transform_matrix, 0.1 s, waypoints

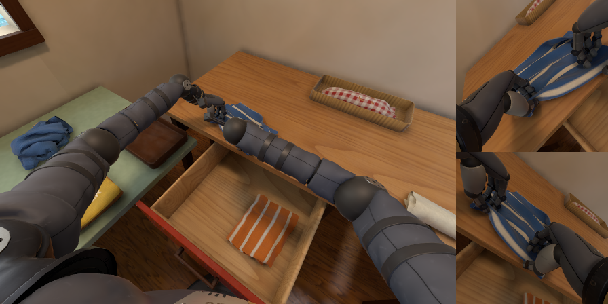R 600 92 857, 12 8 -99, 96 -28 9, 20, tips 13 20 126, 21 52 122, 4 58 123, -12 58 121, -28 60 109. L 684 211 858, -3 -12 -99, -78 62 -5, 0, tips 17 -43 122, 22 -58 126, 4 -56 124, -12 -51 121, -27 -54 109. Base. Head 15 52. Camera 118 20 1409, 60 16 -79, 26 -97 0
right matrix: 0.267 0.956 0.121 0.600 0.958 -0.277 0.079 0.092 0.109 0.095 -0.990 0.857; gripper: 0.020; thumb: 0.013 0.020 0.126; index: 0.021 0.052 0.122; middle: 0.004 0.058 0.123; ring: -0.012 0.058 0.121; little: -0.028 0.060 0.109
left matrix: -0.626 -0.780 -0.029 0.684 -0.772 0.624 -0.122 0.211 0.113 -0.054 -0.992 0.858; gripper: 0.000; thumb: 0.017 -0.043 0.122; index: 0.022 -0.058 0.126; middle: 0.004 -0.056 0.124; ring: -0.012 -0.051 0.121; little: -0.027 -0.054 0.109
base: 0.000 0.000 0.000
head: 0.261 0.907

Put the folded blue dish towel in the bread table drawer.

right matrix: 0.271 0.953 0.135 0.613 0.957 -0.282 0.071 0.086 0.106 0.110 -0.988 0.854; gripper: 0.003; thumb: 0.018 0.060 0.112; index: 0.020 0.047 0.120; middle: 0.004 0.055 0.122
left matrix: -0.625 -0.780 -0.042 0.685 -0.771 0.625 -0.123 0.211 0.122 -0.044 -0.992 0.853; thumb: 0.018 -0.064 0.112; index: 0.020 -0.042 0.119; middle: 0.005 -0.051 0.122; ring: -0.012 -0.051 0.120
head: 0.251 0.921
